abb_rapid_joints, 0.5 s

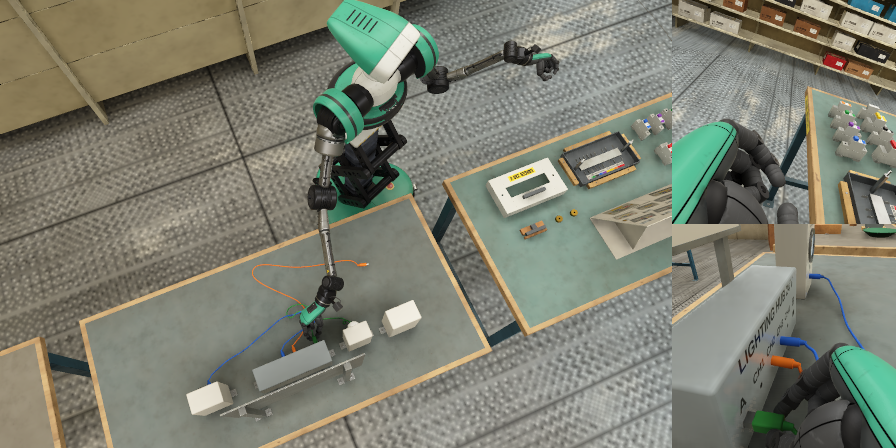R joints 27 37 21 54 -24 -54 106, 469 -775 48, 53 -36 -77, -44 -89 12, 2, tips 13 36 124, 15 60 126, 7 45 63, -10 43 56, -22 42 51. L joints 10 22 42 120 8 -75 73, 441 591 255, 82 1 -57, 0 -100 -2, 6, tips 18 -32 106, 18 -62 108, 6 -43 74, -10 -40 66, -22 -39 60. Torso joints 324. Base. Camera 756 -925 1948, -27 25 -93, 71 71 -1
T_ROB_R: MoveAbsJ [27.2,37.2,20.9,53.6,-23.7,-53.9,106.2], vmax, fine, tool0;
T_ROB_R: g_MoveTo 1.7;
T_ROB_R: Set_thumb [13.4,35.7,124.1];
T_ROB_R: Set_index [15.5,60.2,125.6];
T_ROB_R: Set_middle [6.5,44.6,63.0];
T_ROB_R: Set_ring [-10.1,43.3,56.2];
T_ROB_R: Set_little [-21.8,41.9,50.6];
T_ROB_L: MoveAbsJ [9.7,21.7,42.4,119.6,7.6,-75.4,73.0], vmax, fine, tool0;
T_ROB_L: g_MoveTo 6.3;
T_ROB_L: Set_thumb [18.0,-31.5,106.1];
T_ROB_L: Set_index [17.8,-62.4,107.8];
T_ROB_L: Set_middle [6.2,-43.3,74.2];
T_ROB_L: Set_ring [-10.3,-40.0,65.8];
T_ROB_L: Set_little [-21.6,-38.7,59.7];
Set_torso [324.2];
Set_base [0.0,0.0,0.0];

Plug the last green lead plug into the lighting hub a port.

T_ROB_R: MoveAbsJ [28.6,37.0,21.2,51.5,-23.6,-51.7,107.6], vmax, fine, tool0;
T_ROB_R: g_MoveTo 0.0;
T_ROB_R: Set_thumb [16.6,50.2,119.4];
T_ROB_R: Set_index [18.0,45.1,120.6];
T_ROB_R: Set_ring [-10.2,43.5,56.1];
T_ROB_R: Set_little [-21.4,41.9,50.5];
T_ROB_L: MoveAbsJ [9.8,21.7,42.2,119.5,7.4,-75.4,73.1], vmax, fine, tool0;
T_ROB_L: g_MoveTo 6.4;
T_ROB_L: Set_thumb [18.0,-31.3,106.1];
T_ROB_L: Set_index [18.1,-62.8,107.5];
T_ROB_L: Set_middle [6.6,-43.7,73.6];
T_ROB_L: Set_ring [-10.3,-40.1,65.7];
T_ROB_L: Set_little [-21.0,-39.2,59.5];
Set_base [0.1,0.0,0.0];
